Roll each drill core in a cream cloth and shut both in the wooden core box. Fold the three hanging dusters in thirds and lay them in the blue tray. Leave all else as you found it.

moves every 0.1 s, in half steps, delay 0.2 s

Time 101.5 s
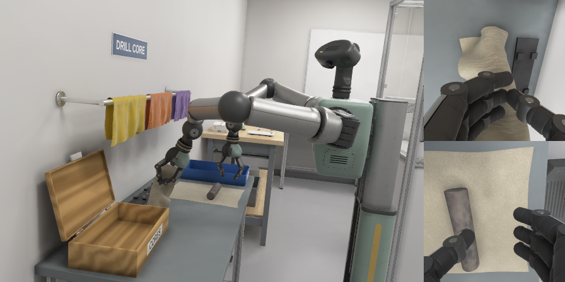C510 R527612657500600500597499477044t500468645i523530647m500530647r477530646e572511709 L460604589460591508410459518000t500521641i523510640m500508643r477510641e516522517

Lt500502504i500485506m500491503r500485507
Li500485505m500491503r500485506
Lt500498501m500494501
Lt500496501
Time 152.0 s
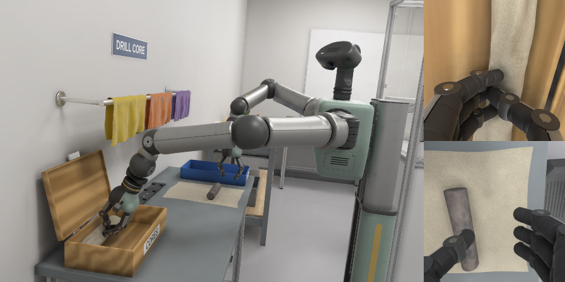C510 R528611657500600500597500477044t500468645i523530647m500530647r477530646e572512709 L426622515458591505410458513000t500502642i523501645m500491649r477499645e524537491

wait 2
L514488501
L526476500
L536464498500500496500i500502500
L538454498500500494500r500501500
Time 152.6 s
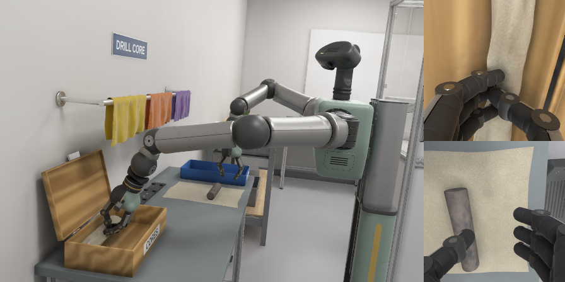C510 R527612657501600500597499477044t500468645i523530647m500530647r477530646e572512709 L427620515458591505410458513000t500502642i523502644m500491649r477501644e525536489

L538448500500502492500
L536450502499502490500
L534450504499500490500m500514495
L532452502498500492500t500501500i500495501m500508496r500497501
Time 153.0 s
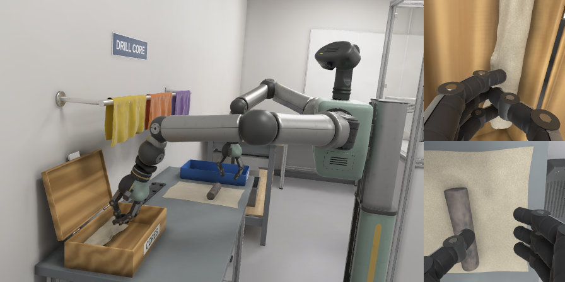C510 R527611657500600500597500477044t500468645i523530647m500530647r477530646e572512709 L435611515462592506409462514000t500502642i523503644m500491649r477501644e529532483

L530454502498502492500t500502501m500507496
L528460502498502492500t500504502i500494502m500505497r500496502
L518474503t500502500i500497501
L508490502t500501500
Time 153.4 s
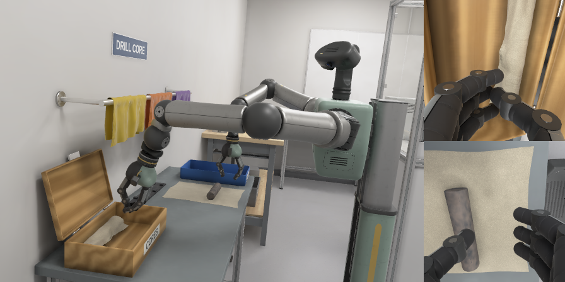C510 R527612657501600500597499477044t500468645i523530647m500530647r477530646e572512709 L441601515468595505407467515000t500504643i523500645m500492649r477499645e531527482

hold
hold
R506500504 L524496526500500498500
R510500507 L547494553500500494500t500507502i500493501m500498499r500493501e498482508
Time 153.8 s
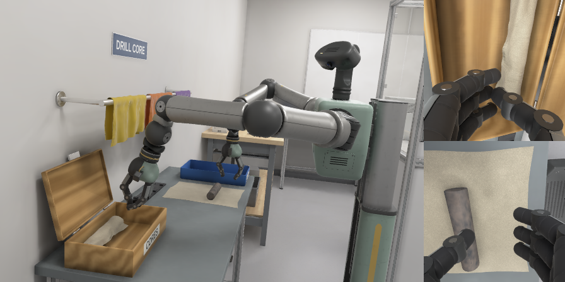C510 R527612657501600500597499477044t500468645i523530647m500530647r477530646e572512709 L442600515469595505406469515000t500505643i523498646m500492648r477498646e531526482

R511500509 L556490564498502492500t500519502i500481501m500487499r500481501e495470514
R511500511 L556490564498502492500t500526501i500476500m500477499r500476500e493470518
R509502511 L558494564498502492500i500479500m500481499r500479499e493470520
R509502509 L558494564498502492500t500514500m500487500r500487500e491472523
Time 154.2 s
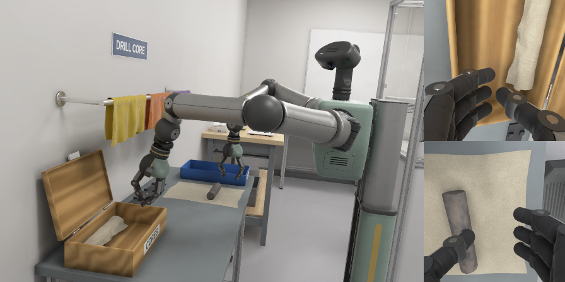C510 R529612658501600500597499477044t500468645i523530647m500530647r477530646e573512710 L452598526473596505405473516011t500515645i523487647m500486647r477487647e531522482

R509502509 L558492566498502492500m500495499r500493500e490466527
R511502509 L560494568498502492500t500502500i500497500e488466533
R511502511 L562492570498502492500e486474535
R511502511 L564494570499502490500e486474539
